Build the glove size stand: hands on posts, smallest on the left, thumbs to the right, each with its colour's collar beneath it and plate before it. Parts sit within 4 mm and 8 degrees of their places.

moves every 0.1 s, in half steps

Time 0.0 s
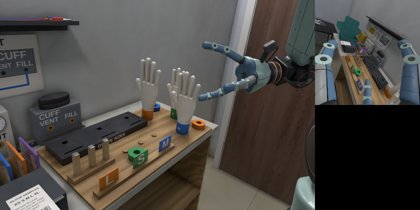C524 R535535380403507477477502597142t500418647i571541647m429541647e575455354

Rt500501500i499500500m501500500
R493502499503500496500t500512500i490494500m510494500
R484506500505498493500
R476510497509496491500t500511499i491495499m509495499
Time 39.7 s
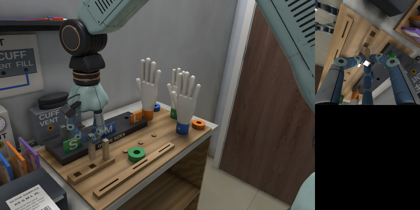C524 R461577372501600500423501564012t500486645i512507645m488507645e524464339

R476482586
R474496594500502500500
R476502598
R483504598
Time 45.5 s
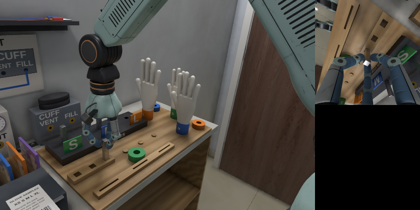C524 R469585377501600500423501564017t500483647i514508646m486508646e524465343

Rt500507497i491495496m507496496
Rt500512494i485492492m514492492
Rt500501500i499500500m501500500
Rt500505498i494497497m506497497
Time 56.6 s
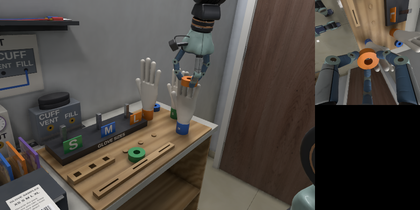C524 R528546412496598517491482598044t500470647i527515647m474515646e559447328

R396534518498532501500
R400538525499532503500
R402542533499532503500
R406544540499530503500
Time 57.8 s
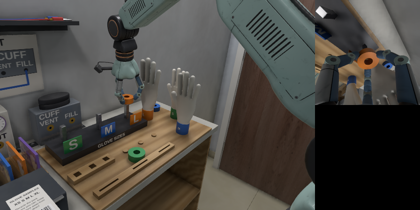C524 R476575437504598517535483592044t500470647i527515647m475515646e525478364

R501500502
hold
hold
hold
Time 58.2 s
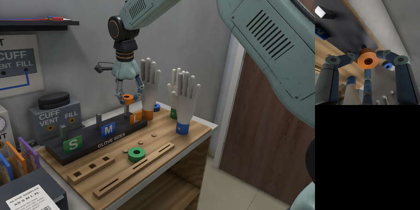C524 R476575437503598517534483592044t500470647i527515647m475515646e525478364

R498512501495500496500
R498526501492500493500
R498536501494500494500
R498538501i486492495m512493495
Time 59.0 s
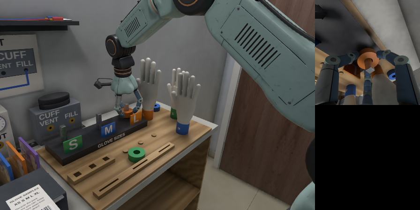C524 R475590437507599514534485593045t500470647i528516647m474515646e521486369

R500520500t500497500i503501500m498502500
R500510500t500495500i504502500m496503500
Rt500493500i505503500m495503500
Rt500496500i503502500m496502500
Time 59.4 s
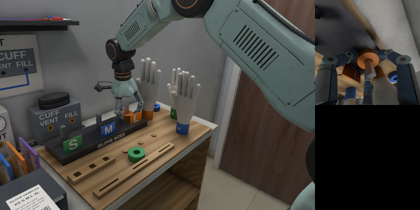C524 R475592437507599514534485593057t500463647i532518647m469518647e521487370

Ri501501500
hold
R500496500
R501474497499500503500
R501448493502504508500
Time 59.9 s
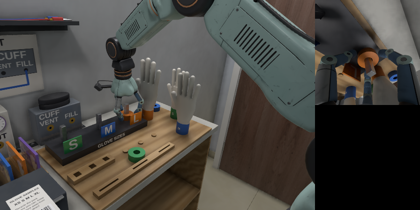C524 R475590437506599514534485593058t500463647i533518647m468519647e522486369

R504424482506508515500
R509410470507510521500
R520404469507512526500
R531406477508512527500
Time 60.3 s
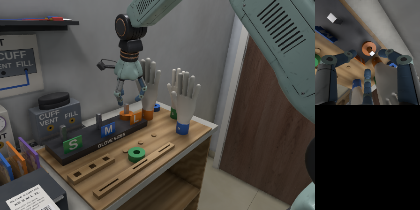C524 R476574432494598518542486590058t500463647i533518647m468519647e531469359

R541408487508512527500
R550410496507512526500
R561418508507512526500
R567426518507512526500
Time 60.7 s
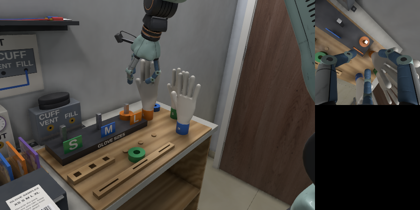C524 R487551431474593527554491584058t500463647i533518647m468519647e546456346

R573436529507512526500
R576448539507512526500
R570464549508512523500
R555486552507510521500
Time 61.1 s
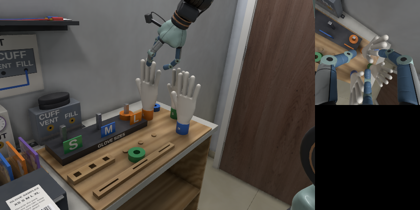C524 R503539439460585535562497578058t500463647i533518647m468519647e555451341

R526522543
R495556532502502504500
R476576522
R474580514
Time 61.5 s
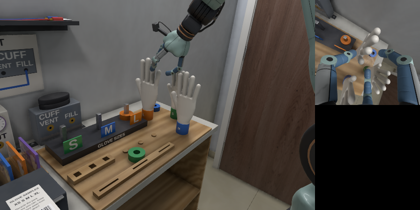C524 R505547446456582538565500576058t500463647i533518647m468519647e554455350

R482564510
R489544506
R495522503
hold
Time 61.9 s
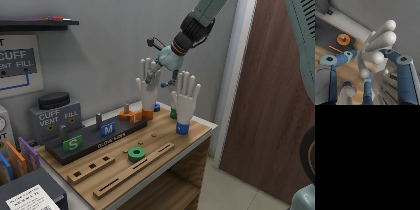C524 R501560448456582538564499576058t500463647i533518647m468519647e551459355

hold
hold
R497512504
R494528506t500506500i495497500m504497500
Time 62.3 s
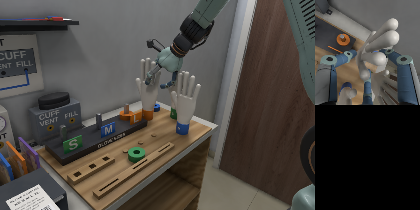C524 R501561448456582538565499576058t500463647i533518647m468519647e550459356

R493534508
R492532507t500506500i494497500m504497500
R494530506t500502499i497499499m501499500
R494530506500502500500t500506498i493496497m506497498
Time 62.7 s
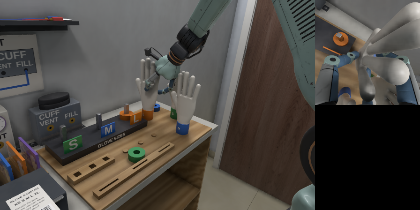C524 R500569450456582538565499576046t500469646i527515647m472516646e549462360

R496518505t500501500i499500500m502499500
R498506501
Rt500498501
Rt500505500i496498500m503498500
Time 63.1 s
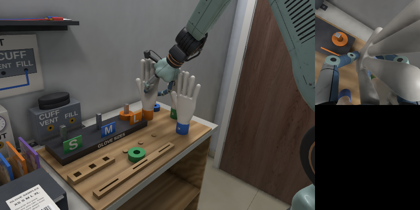C524 R499570450457582538565499576043t500470647i526515647m474515646e548463362

Rm504498500
Rt500505500i495497500m504498500
Rt500499500i496497500m504498500
Ri501500500m504498500
Rt500505498i497498498m503498499
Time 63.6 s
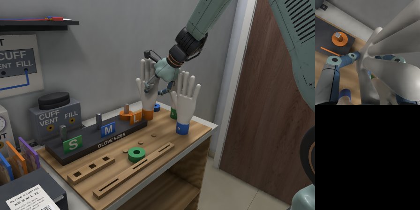C524 R499570450457582538565499576035t500472647i521513647m479513647e548463362

Rt500512496i491494495m507495496
Rt500516494i484491492m513492493
R500496500t500515494i486490493m513491493
R502478499i490490495m511490494
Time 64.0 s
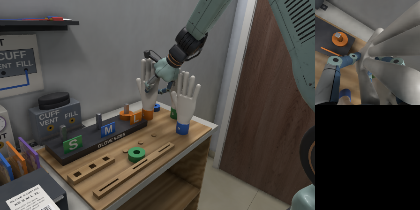C524 R499570450457582538565499576026t500475646i514512644m484513644e548463362

R498458496503504501500t500515494i494490496m506490496
R490458482506516503500t500514494i495490496m505490496
R483466468508526507500i496489496m505489496
R481472465511532508500
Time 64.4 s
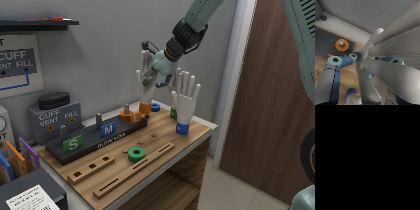C524 R497562447459579546573498568026t500475646i514512644m485512644e548458354

R481478469511534508500
R483482473511534508500t500515494i496489496m504489496
R485484476511534508500
R484484479511534508500i497488497m503488497
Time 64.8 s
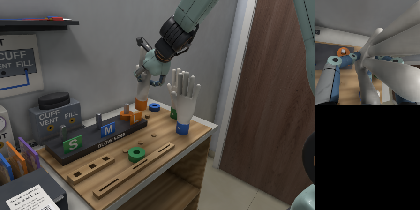C524 R493557441471571564590498544026t500474647i514511644m485512644e547455345

R483484482510536506500
R485486481508536502500
R484486484505536502500
R483486486504536503500i498488496m502489496
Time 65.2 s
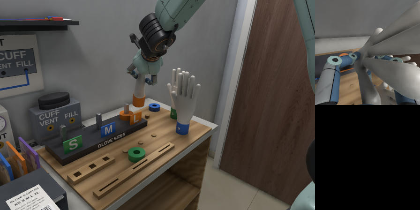C524 R491554438489567574599498517026t500474647i514511645m484511645e543455341

R484486488504536503500
R484484488503536501500t500516493i499488496m501489497
R483484489500536500500
R484486491496536502500
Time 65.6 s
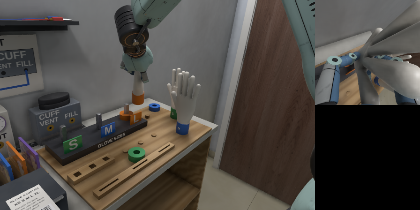C524 R488550435509566575599498489026t500473647i514510644m484510644e537457341

R482486492495536503500
R481484494493536504500
R479484495493536504500
R476482497491534505500
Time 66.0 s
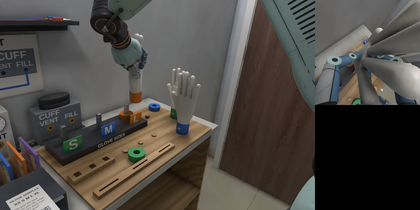C524 R485548433525570567594499465026t500473647i514510644m484510644e530462344

R472482499489534506500
R470488503489534508500
R466496505489532508500
R471506505489526506500
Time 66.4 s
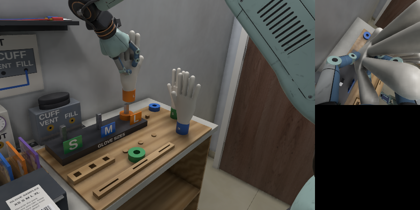C524 R478545433537577552582500442026t500473647i514510644m484510644e522471350

R480514504492520502500
R490510503496512500500
hold
hold
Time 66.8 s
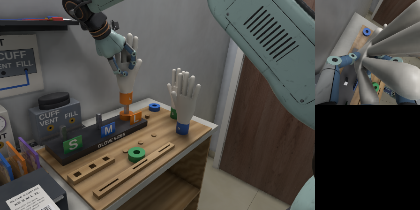C524 R475548434542579545575498434026t500473647i514510644m484510644e517477354

hold
R502502499t500518493i500489497m501489498
R505504497
R505506497
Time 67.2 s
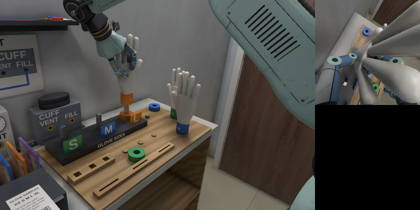C524 R476548433541579545576498435026t500473647i515510644m484510645e518476354

R502508499
R498510501
R498508501
R500508500
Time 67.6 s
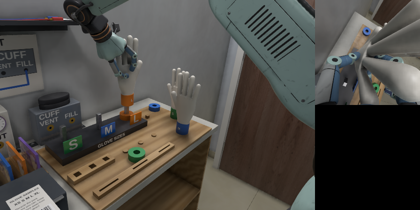C524 R476549433541579545576498434026t500473647i516509645m485511645e517476354

hold
hold
R500494500
R500484500
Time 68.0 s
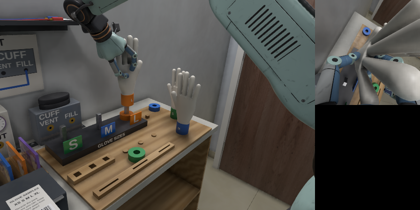C524 R476549433541579545576498435026t500473647i516509645m485511645e518476354

R500484500
hold
R500498500
hold
R500500500
R499504498
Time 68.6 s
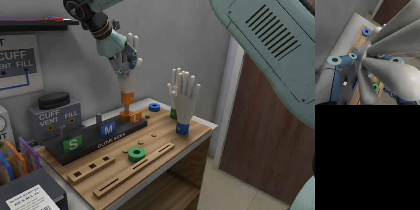C524 R476547433541579545576498435026t500473647i516509645m485511645e518476353

R496508497
R496510497
R497510499
R500508500
